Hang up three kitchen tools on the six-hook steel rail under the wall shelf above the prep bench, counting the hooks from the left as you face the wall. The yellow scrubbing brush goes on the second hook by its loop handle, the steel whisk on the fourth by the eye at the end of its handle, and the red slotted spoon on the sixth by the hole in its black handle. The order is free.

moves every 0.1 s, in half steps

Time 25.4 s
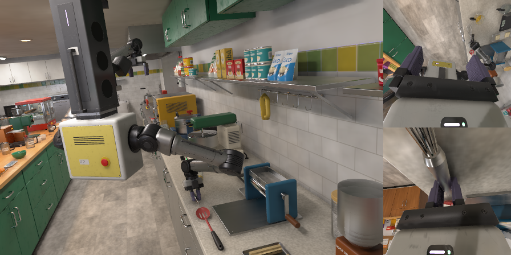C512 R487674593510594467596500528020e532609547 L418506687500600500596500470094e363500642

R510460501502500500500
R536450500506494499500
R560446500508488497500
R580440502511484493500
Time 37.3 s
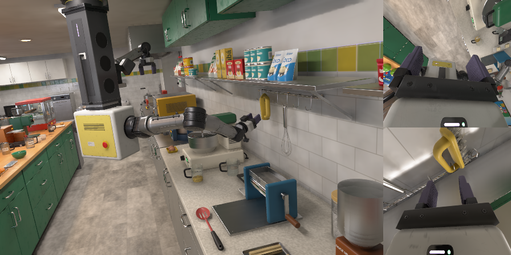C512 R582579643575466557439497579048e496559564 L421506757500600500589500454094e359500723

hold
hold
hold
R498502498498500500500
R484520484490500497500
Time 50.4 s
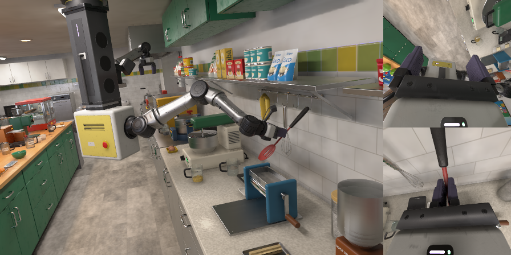C512 R598586561592532525524507403008e509534607 L421506757500600500589500454094e359500723

R523526512511502473500
R525524513511502473500
R527524513511502475500
R529522513509502475500
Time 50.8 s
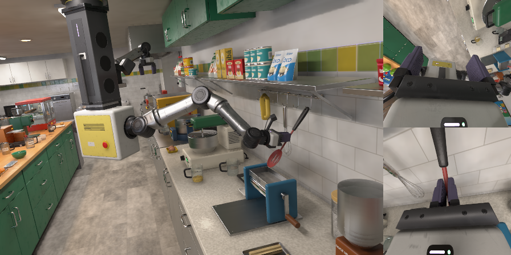C512 R603592564596511525524510403008e510540601 L421506757500600500589500454094e359500723

R531520513509504473500
R531518511509504473500
R533518511507504473500
R535516510505504472500
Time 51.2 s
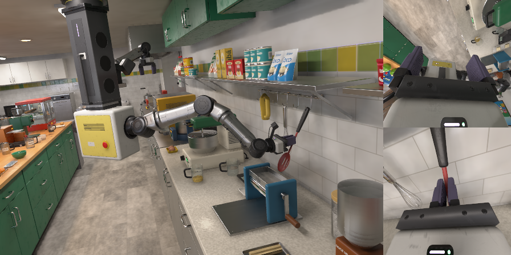C512 R610596567597490522523511403008e512550595 L421506757500600500589500454094e359500723

R536514506503504472500
R538514504501502472500
R538512502499502472500
R536510500497502476500
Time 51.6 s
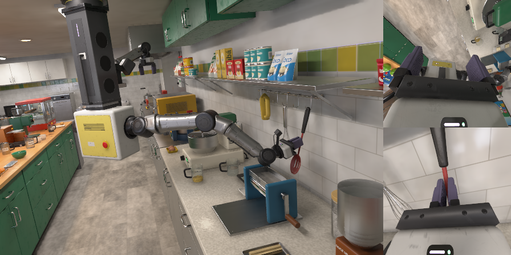C512 R618598567593470520523506403008e512567587 L421506757500600500589500454094e359500723

R531508495494502477500
R515504492495502485500
hold
R502498500
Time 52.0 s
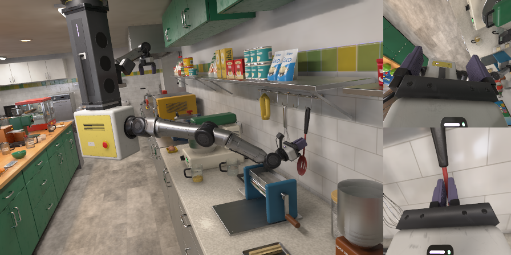C512 R621599566591463520522502403008e509582582 L421506757500600500589500454094e359500723

R502500500
hold
hold
hold
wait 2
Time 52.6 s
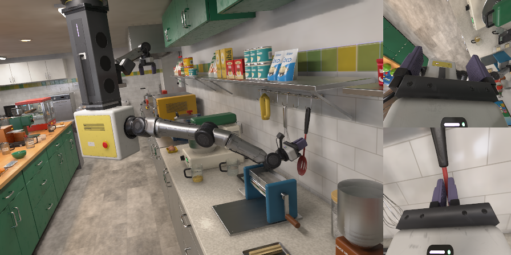C512 R621599566591463520522502403008e509583582 L421506757500600500589500454094e359500723

R502500502
hold
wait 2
R500500500500500500518
hold
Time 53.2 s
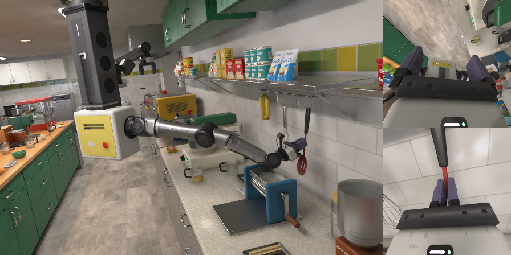C512 R622599567591463520522502403008e509583582 L421506757500600500589500454094e359500723

hold
hold
hold
hold
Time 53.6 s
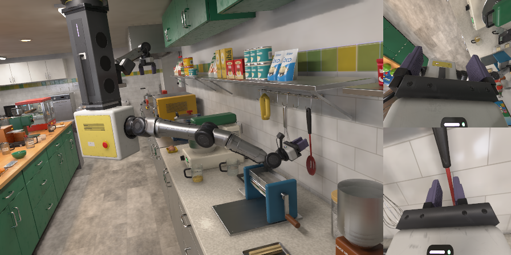C512 R622599567591463520522502403026e509583582 L421506757500600500589500454094e359500723

R492492501
R476478498
R465466492
R457462487
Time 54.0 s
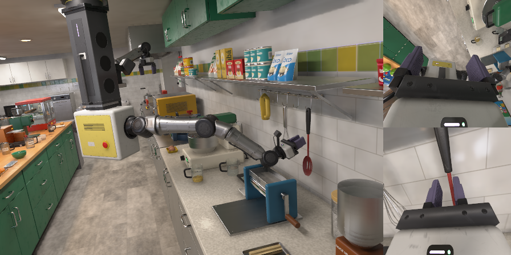C512 R617595566591463520523502403026e512571586 L421506757500600500589500454094e359500723

R445462486
R431458483
R425460482
R431464483
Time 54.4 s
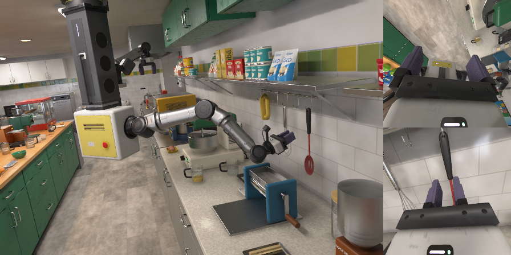C512 R604587563591463520522502403026e512553594 L421506757500600500589500454094e359500723

R451476487
R477490494
hold
hold
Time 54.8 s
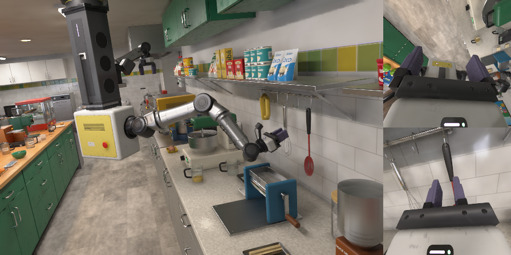C512 R597584561591463520522502403026e512548596 L421506757500600500589500454094e359500723

R500500500
hold
hold
hold
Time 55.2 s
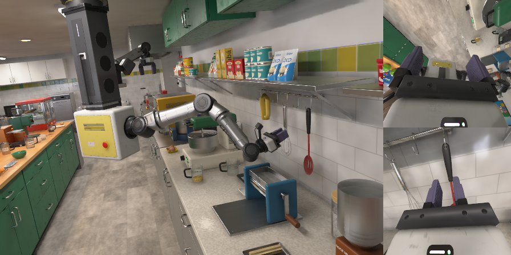C512 R597584561591463520522502403026e512548596 L421506757500600500589500454094e359500723

hold
hold
hold
hold
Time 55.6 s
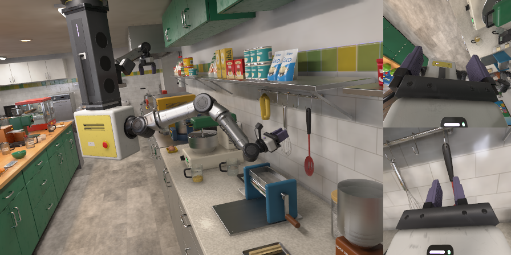C512 R597584561591463520522502403026e512548596 L421506757500600500589500454094e359500723

hold
hold
hold
hold
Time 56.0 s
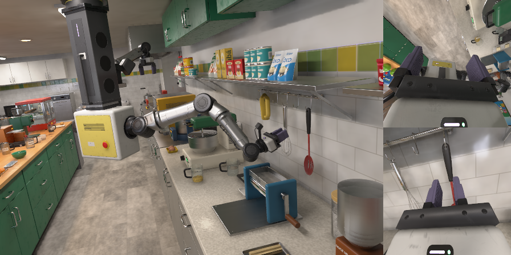C512 R597584561591463520522502403026e512548596 L421506757500600500589500454094e359500723

hold
hold
hold
hold
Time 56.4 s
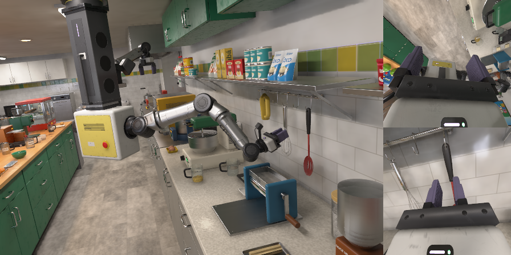C512 R597584561591463520522502403026e512548596 L421506757500600500589500454094e359500723

hold
hold
hold
hold
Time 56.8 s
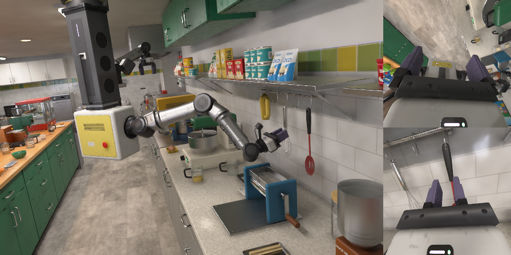C512 R597584561591463520522502403026e512548596 L421506757500600500589500454094e359500723

hold
hold
hold
hold
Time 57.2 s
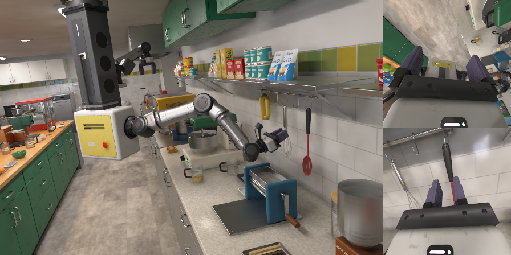C512 R597584561591463520522502403026e512548596 L421506757500600500589500454094e359500723

hold
hold
hold
hold
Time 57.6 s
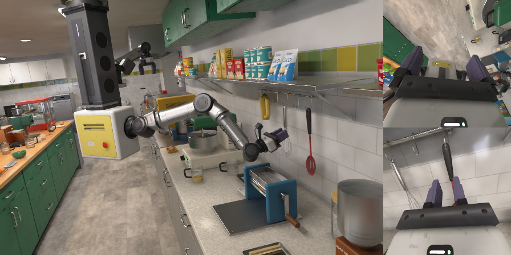C512 R597584561591463520522502403026e512548596 L421506757500600500589500454094e359500723

hold
hold
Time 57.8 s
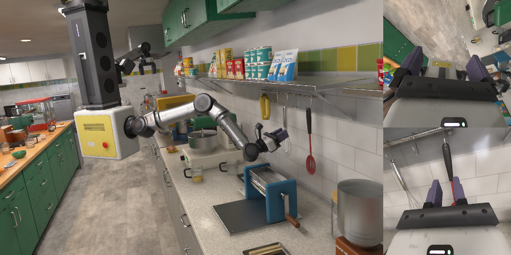C512 R597584561591463520522502403026e512548596 L421506757500600500589500454094e359500723

hold
hold
hold
hold
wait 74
done
